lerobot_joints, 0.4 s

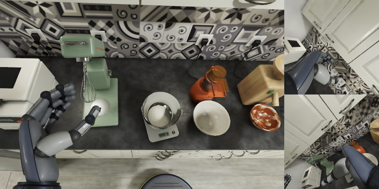R joints 110 44 -39 140 -99 89 -24, 332 -44 599, 29 93 -23, 93 -33 -15, 96, tips 15 -12 123, 21 106 124, 4 106 125, -13 107 122, -28 104 102. L joints 52 63 32 132 70 -100 109, 379 371 625, 79 -61 -12, -62 -79 -4, 51, tips 15 -13 124, 21 -79 126, 4 -80 125, -12 -80 122, -27 -83 109. Torso joints 828. Camera 258 268 895, 45 -4 -89, 0 -100 4
{"right_j1.pos": 109.9, "right_j2.pos": 44.2, "right_j3.pos": -39.2, "right_j4.pos": 140.4, "right_j5.pos": -98.7, "right_j6.pos": 89.3, "right_j7.pos": -24.5, "right_grip.pos": 100, "right_thumb_x.pos": 14.9, "right_thumb_y.pos": -12.0, "right_thumb_z.pos": 123.1, "right_index_x.pos": 21.1, "right_index_y.pos": 105.6, "right_index_z.pos": 124.2, "right_middle_x.pos": 3.9, "right_middle_y.pos": 106.3, "right_middle_z.pos": 125.3, "right_ring_x.pos": -12.5, "right_ring_y.pos": 106.7, "right_ring_z.pos": 121.6, "right_little_x.pos": -28.1, "right_little_y.pos": 104.4, "right_little_z.pos": 102.2, "left_j1.pos": 51.6, "left_j2.pos": 62.9, "left_j3.pos": 31.8, "left_j4.pos": 132.3, "left_j5.pos": 70.3, "left_j6.pos": -100.3, "left_j7.pos": 109.5, "left_grip.pos": 53, "left_thumb_x.pos": 15.3, "left_thumb_y.pos": -13.3, "left_thumb_z.pos": 124.4, "left_index_x.pos": 21.0, "left_index_y.pos": -78.8, "left_index_z.pos": 125.6, "left_middle_x.pos": 4.1, "left_middle_y.pos": -79.8, "left_middle_z.pos": 125.4, "left_ring_x.pos": -12.4, "left_ring_y.pos": -79.7, "left_ring_z.pos": 121.6, "left_little_x.pos": -27.4, "left_little_y.pos": -82.9, "left_little_z.pos": 109.1, "t1.pos": 828.1}

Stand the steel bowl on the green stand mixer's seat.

{"right_j1.pos": 109.9, "right_j2.pos": 44.3, "right_j3.pos": -39.1, "right_j4.pos": 140.6, "right_j5.pos": -98.6, "right_j6.pos": 89.3, "right_j7.pos": -24.4, "right_grip.pos": 100, "right_thumb_x.pos": 14.9, "right_thumb_y.pos": -12.0, "right_thumb_z.pos": 123.1, "right_index_x.pos": 21.1, "right_index_y.pos": 105.6, "right_index_z.pos": 124.3, "right_middle_x.pos": 3.9, "right_middle_y.pos": 106.3, "right_middle_z.pos": 125.3, "right_ring_x.pos": -12.6, "right_ring_y.pos": 106.7, "right_ring_z.pos": 121.6, "right_little_x.pos": -28.1, "right_little_y.pos": 104.3, "right_little_z.pos": 102.2, "left_j1.pos": 37.6, "left_j2.pos": 42.9, "left_j3.pos": 34.8, "left_j4.pos": 128.8, "left_j5.pos": 66.6, "left_j6.pos": -85.1, "left_j7.pos": 80.6, "left_grip.pos": 46, "left_thumb_x.pos": 15.3, "left_thumb_y.pos": -14.9, "left_thumb_z.pos": 124.0, "left_index_x.pos": 20.9, "left_index_y.pos": -78.4, "left_index_z.pos": 125.1, "left_middle_x.pos": 4.1, "left_middle_y.pos": -78.8, "left_middle_z.pos": 125.8, "left_ring_x.pos": -12.5, "left_ring_y.pos": -78.7, "left_ring_z.pos": 121.6, "left_little_x.pos": -27.5, "left_little_y.pos": -81.2, "left_little_z.pos": 109.2, "t1.pos": 828.3}
